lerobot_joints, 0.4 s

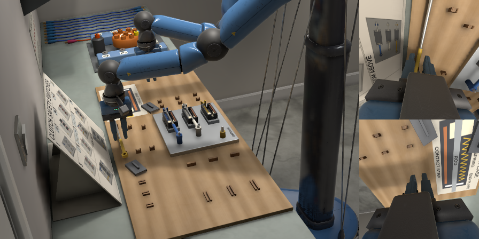R joints 3 8 104 0 -112 -91, 478 -239 93, 0 0 -100, 100 -4 0, 14. L joints -14 43 43 0 -85 -76, 655 76 61, 1 0 -100, -100 0 -1, 22. Torso joints 782. Base. Camera 754 1454 890, -19 -84 -50, -96 26 -8
{"right_j1.pos": 3.4, "right_j2.pos": 8.5, "right_j3.pos": 103.5, "right_j4.pos": 0.1, "right_j5.pos": -112.0, "right_j6.pos": -91.1, "right_grip.pos": 15, "left_j1.pos": -13.8, "left_j2.pos": 42.8, "left_j3.pos": 43.2, "left_j4.pos": -0.4, "left_j5.pos": -85.1, "left_j6.pos": -76.4, "left_grip.pos": 24, "t1.pos": 781.7, "forward.pos": 0.0, "left.pos": 0.0, "turn_left.pos": 0.0}

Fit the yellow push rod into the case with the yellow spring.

{"right_j1.pos": 3.5, "right_j2.pos": 8.5, "right_j3.pos": 103.5, "right_j4.pos": 0.1, "right_j5.pos": -112.0, "right_j6.pos": -91.1, "right_grip.pos": 15, "left_j1.pos": -13.8, "left_j2.pos": 42.7, "left_j3.pos": 42.7, "left_j4.pos": -0.4, "left_j5.pos": -84.2, "left_j6.pos": -76.3, "left_grip.pos": 24, "t1.pos": 781.7, "forward.pos": 0.1, "left.pos": 0.1, "turn_left.pos": 0.0}
